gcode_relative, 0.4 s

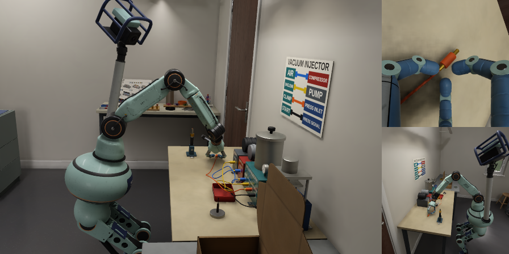R 521 176 824, 16 64 -75, 93 17 34, 21, tips 0 -18 133, 16 9 133, -16 9 132. Base. Camera 204 -1524 1439, 9 96 -25, 100 -8 4

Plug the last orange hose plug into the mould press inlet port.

G91 G1 X2.5 Y8.6 Z-13.1 A0.1 B0.1 C0.2 S20.9
